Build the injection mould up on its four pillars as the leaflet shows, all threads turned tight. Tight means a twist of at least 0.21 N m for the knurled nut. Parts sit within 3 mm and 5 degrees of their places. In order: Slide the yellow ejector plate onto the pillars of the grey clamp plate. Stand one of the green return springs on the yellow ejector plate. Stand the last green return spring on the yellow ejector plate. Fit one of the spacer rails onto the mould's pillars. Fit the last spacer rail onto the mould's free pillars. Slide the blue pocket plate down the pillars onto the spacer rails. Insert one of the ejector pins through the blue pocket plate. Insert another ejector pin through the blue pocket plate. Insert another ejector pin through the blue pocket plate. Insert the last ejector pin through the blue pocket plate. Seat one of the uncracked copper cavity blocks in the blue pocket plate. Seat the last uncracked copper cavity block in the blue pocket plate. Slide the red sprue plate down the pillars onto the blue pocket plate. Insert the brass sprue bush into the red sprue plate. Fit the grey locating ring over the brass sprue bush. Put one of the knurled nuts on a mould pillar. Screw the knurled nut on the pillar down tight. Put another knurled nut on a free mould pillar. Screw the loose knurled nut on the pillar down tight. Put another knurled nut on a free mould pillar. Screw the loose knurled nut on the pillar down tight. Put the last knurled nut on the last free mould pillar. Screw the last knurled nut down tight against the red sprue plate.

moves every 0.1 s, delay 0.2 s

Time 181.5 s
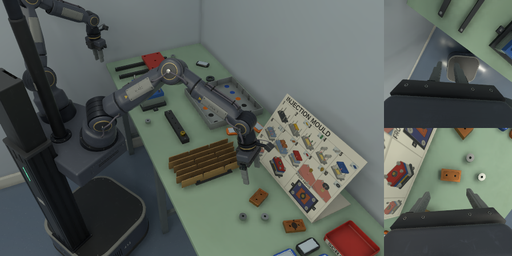C542 R559741444520596481444495417091e483657496 L373729636500600500580500440030e323629591

R511508487501506497500
R505510493501503498500
R501509497
R499506500
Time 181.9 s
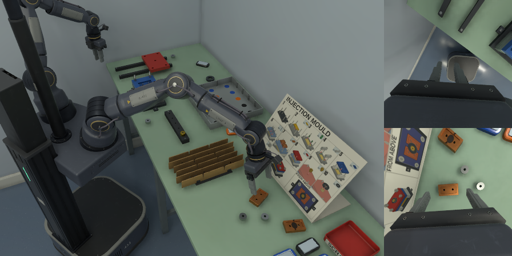C542 R565745436522596480434500425091e488667488 L373729636500600500580500440030e323629591

R499502500
R499500500
hold
hold
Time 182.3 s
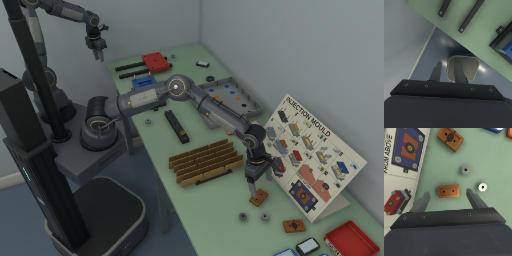C542 R566747436522596480433500426091e489669487 L373729636500600500580500440030e323629591

hold
hold
hold
R498498501
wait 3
R498504500
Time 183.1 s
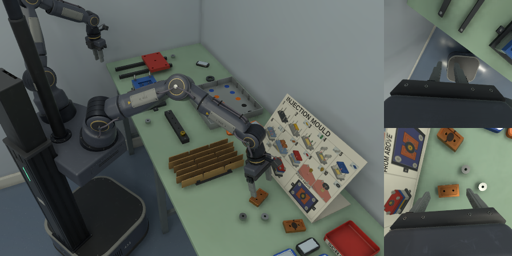C542 R565747436522596480433500426091e489669488 L373729636500600500580500440030e323629591

R498511500
R498517501
R498521501
R498522501
R498520500
